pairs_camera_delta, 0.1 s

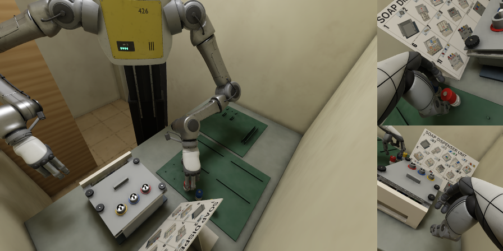R -459 159 626, 16 73 66, 75 34 -57, 33, tips 15 26 134, 25 76 135, 6 75 135, -11 43 71. L -4 229 734, -4 79 62, -20 -61 77, 43, tips 14 -21 134, 25 -80 135, 7 -80 135, -11 -44 72. Base. Camera 752, 6 -74 -67

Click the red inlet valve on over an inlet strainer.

R: position x=+0 y=+0 z=+0 rotation rx=+0.0 ry=+0.0 rz=+0.0 thumb thumb_x=+0 thumb_y=+0 thumb_z=+0 index index_x=+0 index_y=+0 index_z=+0 ring ring_x=+0 ring_y=+1 ring_z=+0 | L: position x=-2 y=+15 z=+15 thumb thumb_x=+0 thumb_y=+1 thumb_z=+0 index index_x=+0 index_y=+0 index_z=+0 middle middle_x=+0 middle_y=-1 middle_z=+0 ring ring_x=+0 ring_y=+0 ring_z=+0 | base forward=+0 left=+0 turn_left=+0.0
